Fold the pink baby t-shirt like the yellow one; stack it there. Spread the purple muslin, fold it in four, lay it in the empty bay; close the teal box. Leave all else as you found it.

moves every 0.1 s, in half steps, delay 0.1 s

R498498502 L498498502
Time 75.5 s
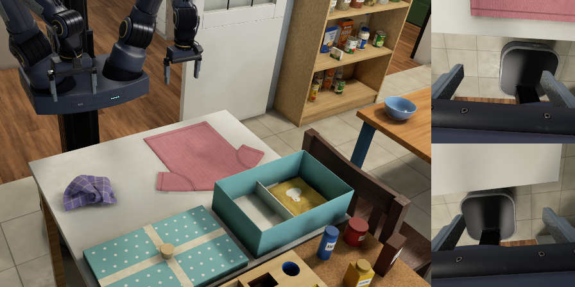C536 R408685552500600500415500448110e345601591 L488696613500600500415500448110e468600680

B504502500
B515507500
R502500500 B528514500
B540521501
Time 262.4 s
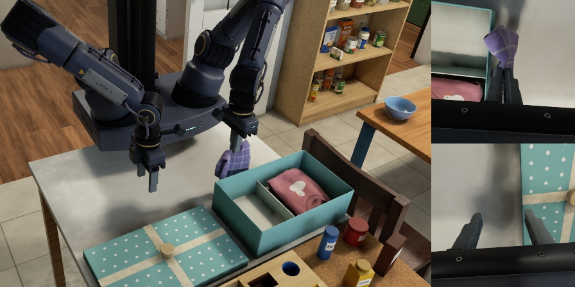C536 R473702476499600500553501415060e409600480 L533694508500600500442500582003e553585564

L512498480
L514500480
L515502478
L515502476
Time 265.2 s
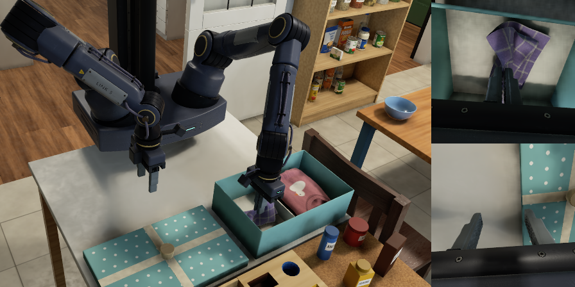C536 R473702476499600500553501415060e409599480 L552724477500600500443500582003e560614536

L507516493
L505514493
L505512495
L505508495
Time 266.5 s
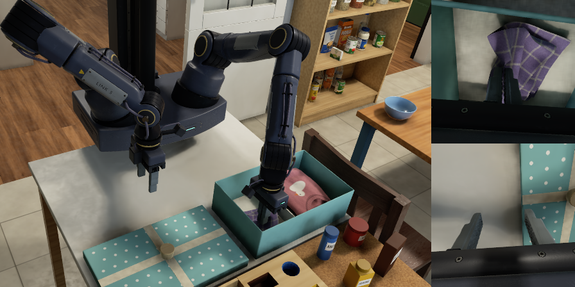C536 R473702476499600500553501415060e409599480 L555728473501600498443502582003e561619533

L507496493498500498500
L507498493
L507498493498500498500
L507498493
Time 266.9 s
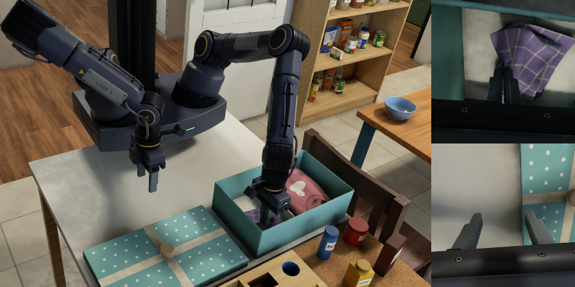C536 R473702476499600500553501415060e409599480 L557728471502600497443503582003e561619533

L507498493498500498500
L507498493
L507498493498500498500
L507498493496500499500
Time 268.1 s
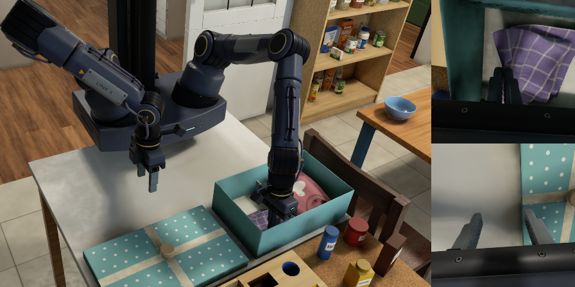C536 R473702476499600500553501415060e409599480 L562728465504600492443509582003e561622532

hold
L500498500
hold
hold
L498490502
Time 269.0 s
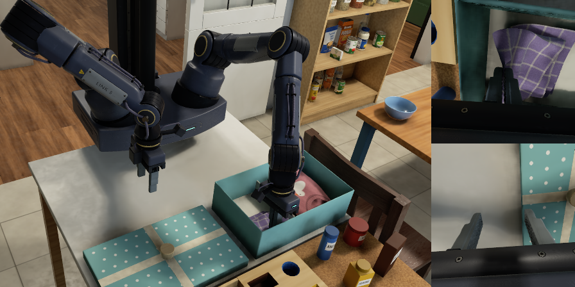C536 R473702476499600500553501415060e409599480 L562724465505600493443509581003e561619533

L492464513502500500500
L488462520502500502500
L485462524502500502500
L483462528502500502500
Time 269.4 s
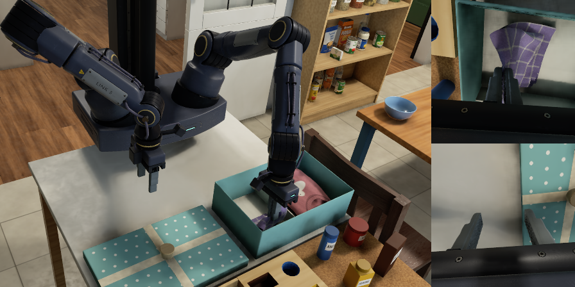C536 R473702476499600500553501415060e409599480 L559716469504600494443507582003e560613537

L480462531
L476464535502500502500
L475466538
L475470542504500501500
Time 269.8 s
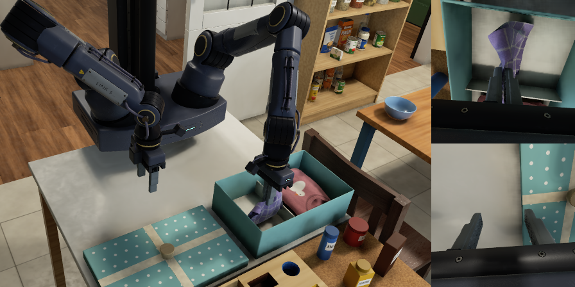C536 R473702476499600500553501415060e409599480 L555709476503600495443505582003e559605542

L473472544
L473476544
L473482542502500502500
L473486540
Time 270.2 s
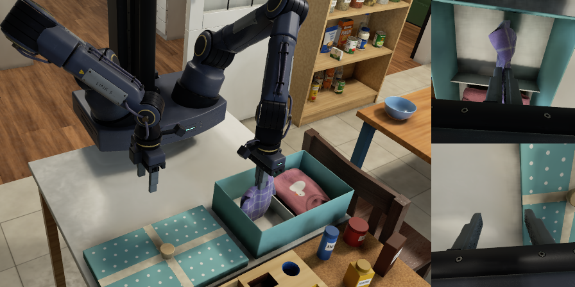C536 R473702476499600500553501415060e409600480 L549704485502600498443503582003e557598548

L475488538502500502500
L478490535502500502500
L482494531
L483496526502500502500
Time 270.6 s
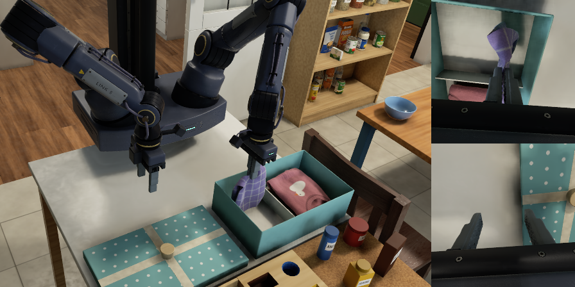C536 R473702476499600500553501415060e409600480 L544702492501600499443502582003e556594552

L489498522
L494498513
hold
hold
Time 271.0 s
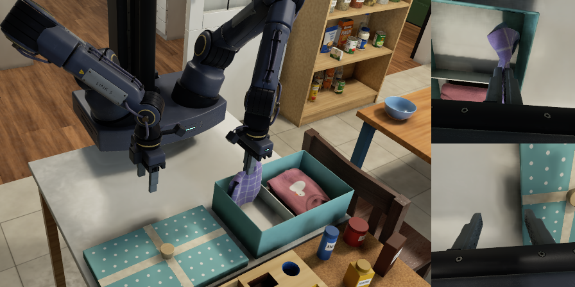C536 R473702476499600500553501415060e409600480 L542702495500600500443501582003e556593554

hold
hold
hold
hold
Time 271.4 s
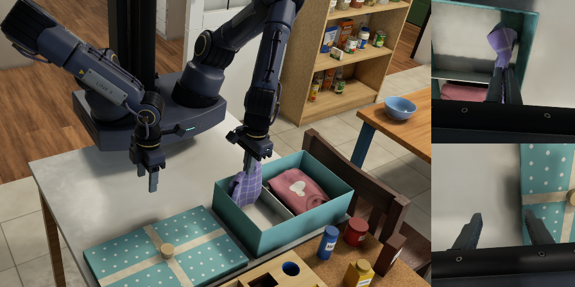C536 R473702476499600500553501415060e409600480 L542702495500600500443500582003e556593554

hold
hold
hold
hold
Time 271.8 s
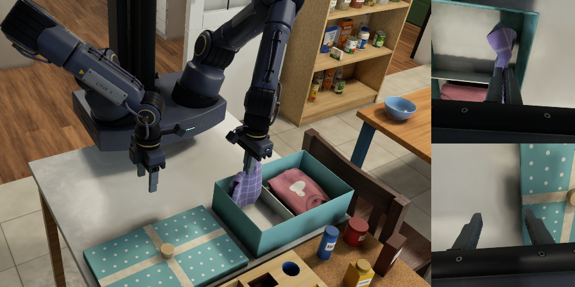C536 R473702476499600500553501415060e409600480 L542702495500600500443500582003e556593554

hold
L500504502
L500510500
L500512500
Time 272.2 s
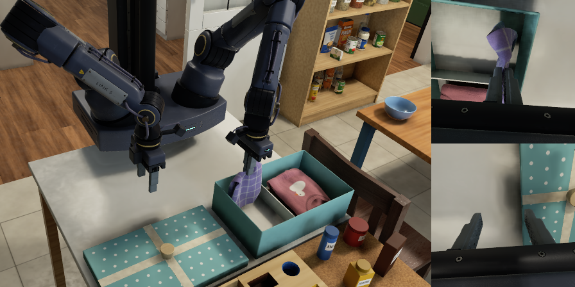C536 R473702476499600500553501415060e409600480 L542703495500600500443500582003e556593553

L502512498
L504514498
L503516496
L505516493
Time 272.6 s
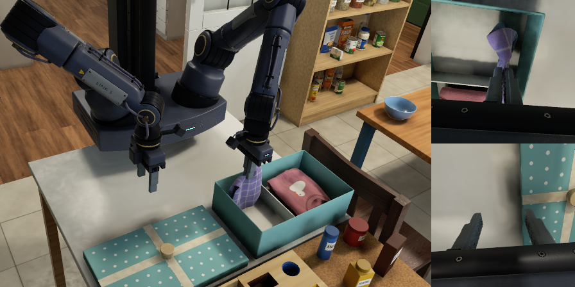C536 R473702476499600500553501415060e409600480 L543707494500600500443500582003e556595550

L507516491
L509518489
L509522489
L510520487
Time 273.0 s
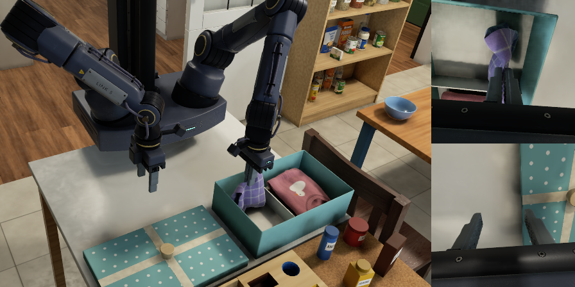C536 R473702476499600500553501415060e409600480 L545711491500600500443500582003e557599547

L510520487e510522485
L512520482498500498500e510524485
L512520482
L512520480
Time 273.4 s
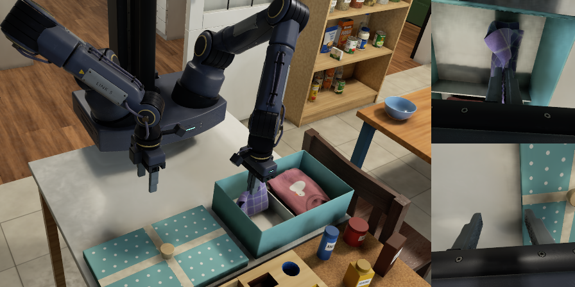C536 R473702476499600500553501415060e409600480 L547716487501600499443501582003e559603544

L514520482498500500500
L516520480
L516520480498500498500
L513520478
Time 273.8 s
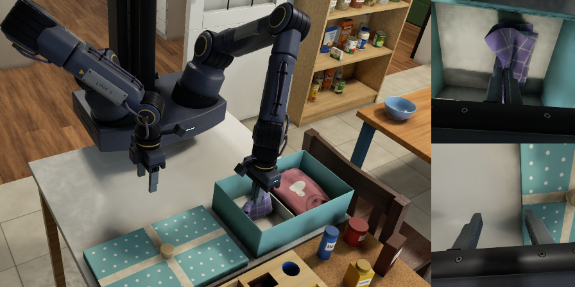C536 R473702476499600500553501415060e409600480 L550720482501600498443502582003e560608540

L513518478498500498500
L514516480
L516516480496500499500
L514514480
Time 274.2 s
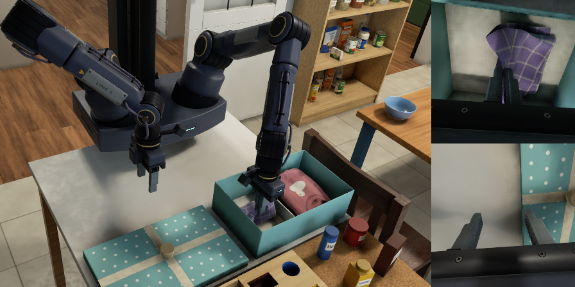C536 R473702476499600500553501415060e409600480 L554725477502600497443504582003e560613537

L514512480498500498500
L514512480498500498500
L514512482498500498500
L514510482498500498500
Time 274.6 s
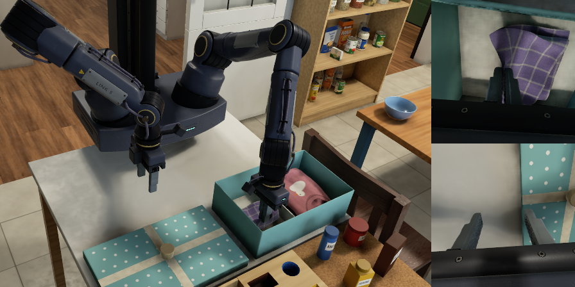C536 R473702476499600500553501415060e409600480 L557728472503600496443505582003e561617534

L512506482496498499500
L510506485
L510504485498500498500
L510502485
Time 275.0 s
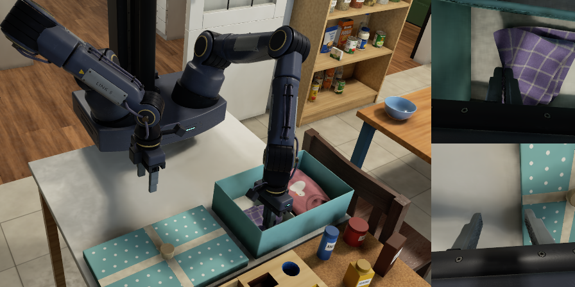C536 R473702476499600500553501415060e409600480 L559729468504600494442507581003e561621532

L508502487498500498500
L509502489496500497500
L509500489
hold
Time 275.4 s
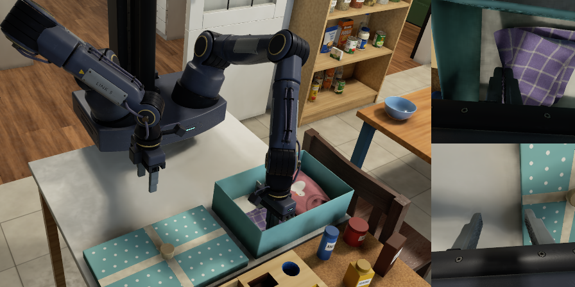C536 R473702476499600500553501415060e409600480 L561730465506600492443510581003e561622531

hold
hold
L500498502498500500515
hold
L500498502498500500517
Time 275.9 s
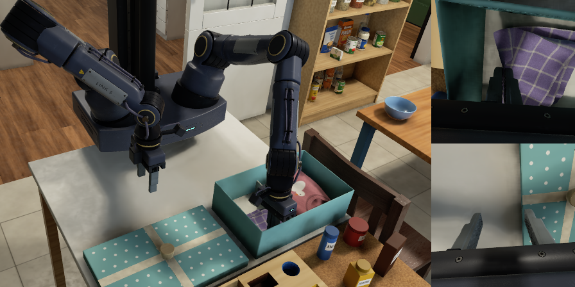C536 R473702476499600500553501415060e409600480 L561730465505600492443510581003e561622531

L498494502
L498488502
L498478502
L499470504
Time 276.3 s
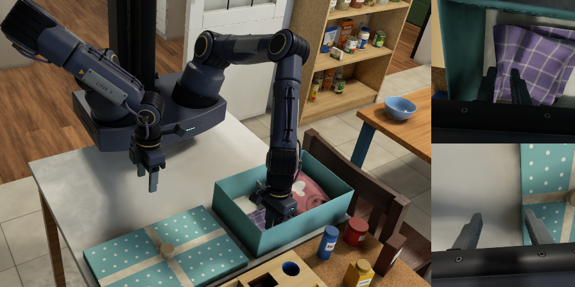C536 R473702476499600500553501415060e409600480 L561728465505599491443510581020e561621532

L497460508
L495454511500502500505
L495458509502500502500
L497466510504500501510
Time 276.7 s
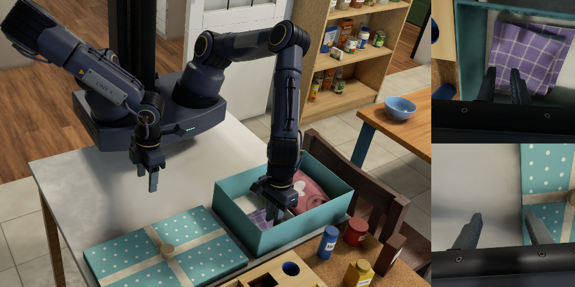C536 R473702476499600500553501415060e409600480 L561719466505599491443510582020e560615536

L498464512502500502500
L498462514502500504515
L500460518504500503500
L503458522504500501505
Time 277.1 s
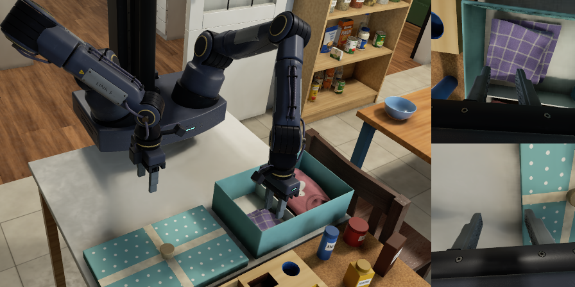C536 R473702476499600500553501415060e409600480 L560712469503600494443507582035e561610539

L503458526504500501500
L504460528504500503505
L506462528504500503500
L508462527504500501505
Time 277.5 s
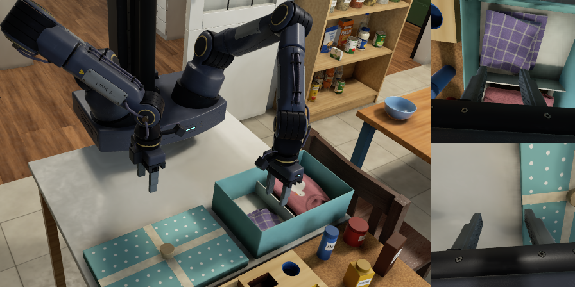C536 R473702476499600500553501415060e409600480 L561703474501600497443503582045e562605545

L508466529504500501500
L508472527
L504482518502500502500
hold
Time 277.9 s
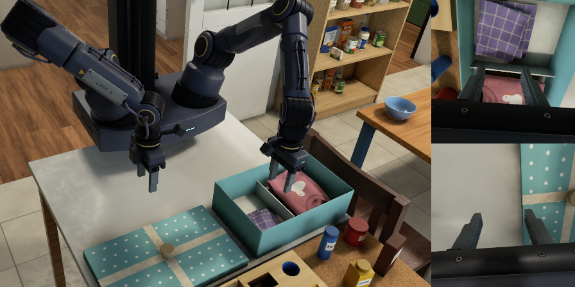C536 R473702476499600500553501415060e409600480 L563697479500600499443501582050e562601549

hold
hold
L500510502500500500490
L502520502500500500480
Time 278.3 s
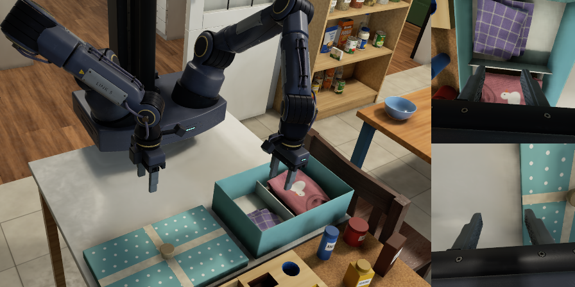C536 R473702476499600500553501415060e409600480 L563696480500600500443500582050e562601549

L502530502
L500536502500500500470
L500544502
L502546500498500500460
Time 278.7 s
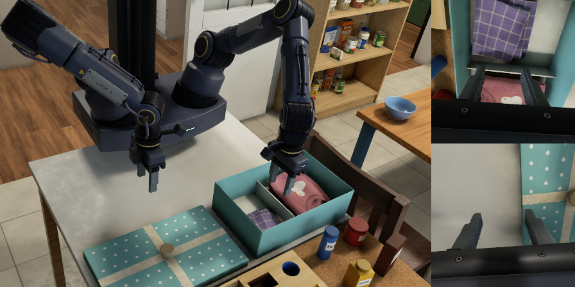C536 R473702476499600500553501415060e409600480 L563704479500600500443500582050e563605546

L500552500
L502554502500500500460
L502556502500500500460
L502554502500500498470
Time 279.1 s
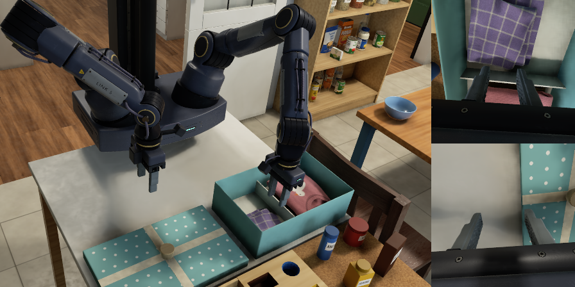C536 R473702476499600500553501415060e409600480 L564716479500600500443500582023e565611542

L500552502
L500550502
L500546502
L500540500
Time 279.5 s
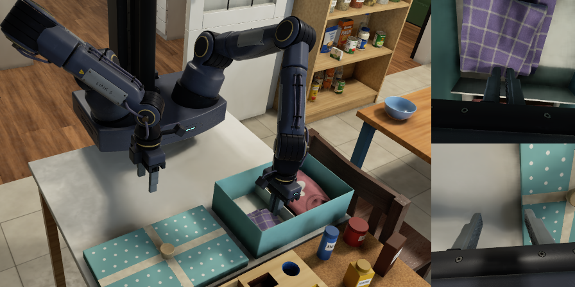C536 R473702476499600500553501415060e409600480 L564727479500600500443500582000e565617538

L500532500
L500522502
L501510504
L500502502
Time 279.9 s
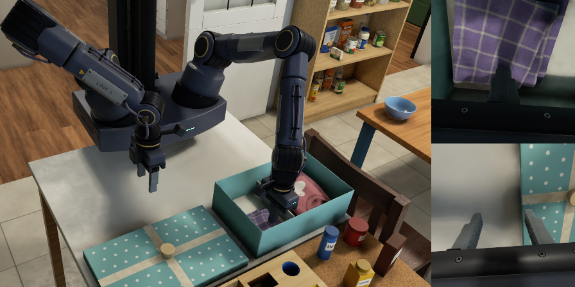C536 R473702476499600500553501415060e409600480 L564734479500600500443500582000e566621536

hold
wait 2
L498498502500498502500
L498500502
hold
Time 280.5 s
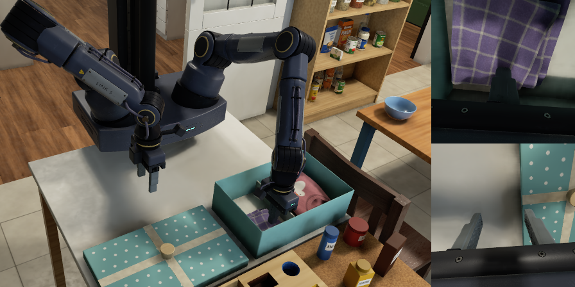C536 R473702476499600500553501415060e409600480 L564734479500600500442500582000e566621536

L500500502
L500500502
L500502502
L499502504
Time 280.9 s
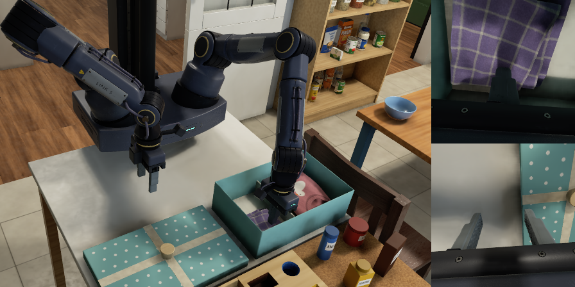C536 R473702476499600500553501415060e409600480 L564735479500600500442500582000e566622536

L495500507
L491500507
L491500505
L493500505
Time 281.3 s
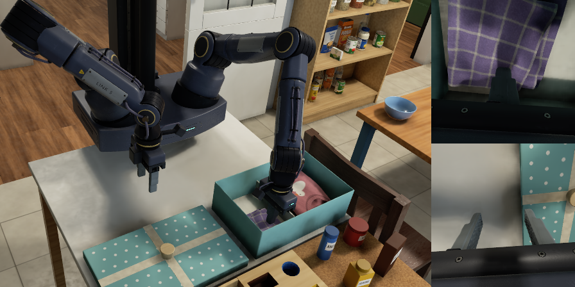C536 R473702476499600500553501415060e409600480 L562735480500600500442500582000e565621536

L493500507
L493500507
L493500505
L491502505
